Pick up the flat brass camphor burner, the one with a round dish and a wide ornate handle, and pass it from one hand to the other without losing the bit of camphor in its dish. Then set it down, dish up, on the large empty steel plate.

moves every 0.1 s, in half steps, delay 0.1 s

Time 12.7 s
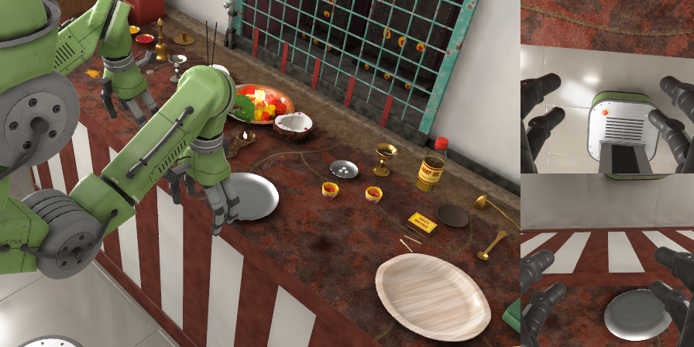C539 R485669431499600500427500569088t518445647i518549647m482549647r482451647e438633376 L443666496511598517576502436088t518555647i518451647m482451647r482549647e374635447

R522510518501498498500t500508500i500488488m500488488r500512488 L575506531517496487500t500492500i500512489m500512489r500488489
R522508518t500508499i500488486m500488486r500512486 L576506529517496487500t500491498i500513486m500513486r500487486
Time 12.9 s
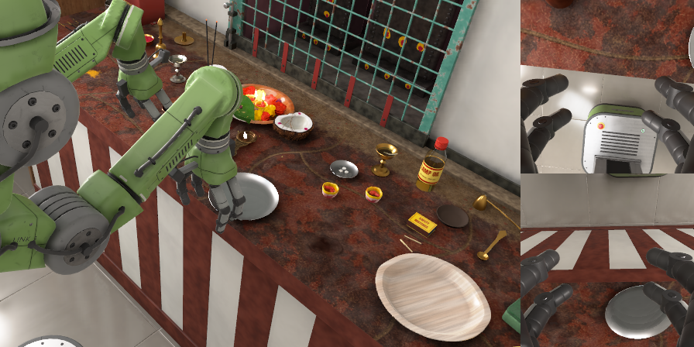C539 R488670433499600499427500569075t518450647i518541643m482541643r482459643e440633378 L451667500515596523578503437075t518550647i518459643m482459643r482541643e379636449

R523508516t500509494i500496493m500496493r500504493 L575508531515494486500t500491494
R523508516t500509491i500497494m500497494r500503494e516496517 L574510533517494484500t500491491i500503494m500503494r500497494
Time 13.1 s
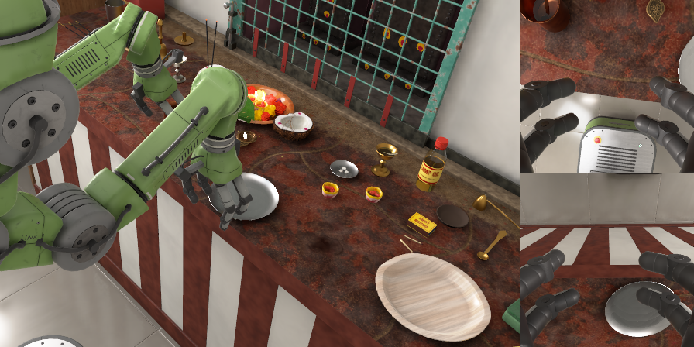C539 R490671435500600500427500568062t518455646i518533634m482533634r482467634e442633380 L459668504518594529579504439061t518544646i518467634m482467634r482533634e384637451

R520508517t500510488 L574512533518496485500t500491488i500502498m500502498r500498498
R520508517t500505494 L572512532518496485500t500489492i500502499m500502499r500498499
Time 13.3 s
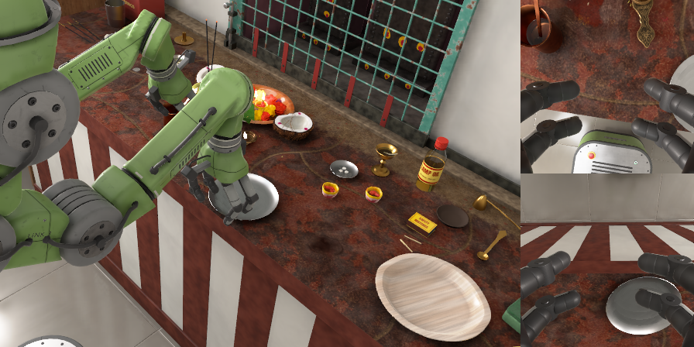C539 R493673437500600500427500568055t518462640i518533632m482533632r482467632e444633382 L467669508521591534581503441053t518538640i518469631m482469631r482531631e388638453

R523508516t500503495 L572516532519494484500t500490498i500510496m500510496r500490496
R523508516t500502496 L571520534519494484500t500501501i500501500m500501500r500499500
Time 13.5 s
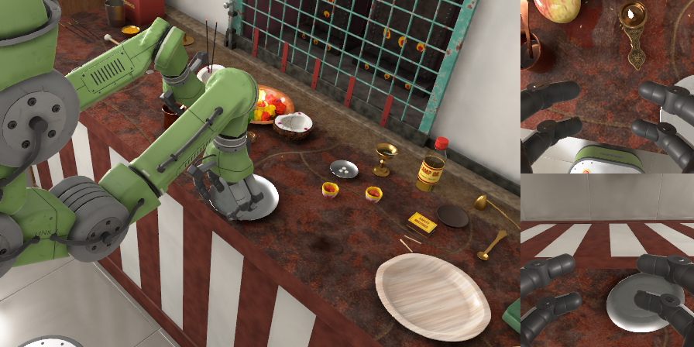C539 R495674439500600500427500568050t518465635i518532630m482532630r482468630e446633384 L475670512525588541582503443045t518532634i518471631m482471631r482530631e393639454

R522508518t500503498i500498500m500498500r500502500 L571526534519494484500t500501496m500498500
R522508518t500503501i500493498m500493498r500507498 L566530533520494482500t500501495i500495502m500495502r500505502
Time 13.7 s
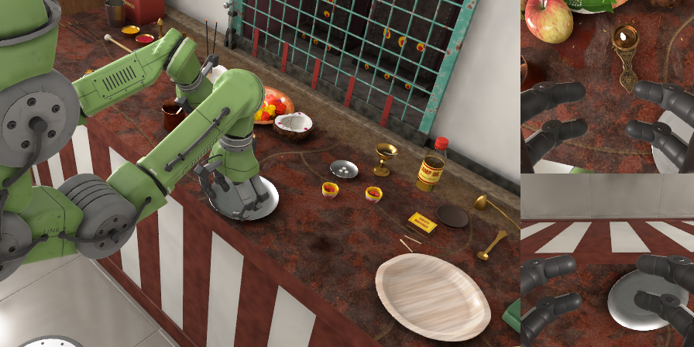C539 R498675441500600500427500568049t518467632i518532630m482532630r482468630e448634386 L483673516528584547584503445041t518531636i518474629m482474629r482526629e397639455

R522508518t500501499i500500501m500500501r500500501 L561536535522494483500t500499497
R520508517t500500498i500502501m500502501r500498501 L555546536522494483500t500499499
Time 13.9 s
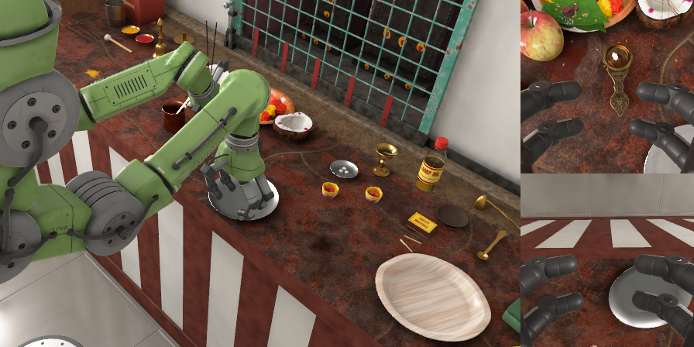C539 R501676443500600500427500568044t518468633i518528629m482528629r482472629e450634388 L491676520531578554585502448044t518531631i518471631m482471630r482529631e401640456

R520508517i500504501m500504501r500496501 L548552533523494481500
R516506512 L532548524519496484500
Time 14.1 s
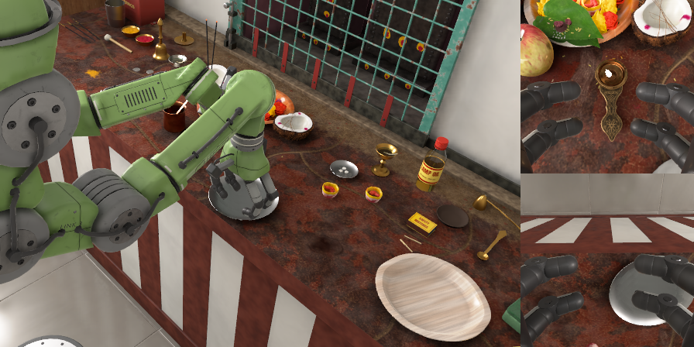C539 R503677445500600500427500568046t518468631i518531631m482531631r482469631e452634390 L497682524533572561587502450044t518531631i518470631m482470631r482530631e404641457

R511504509 L517540515514498488500
L506522506
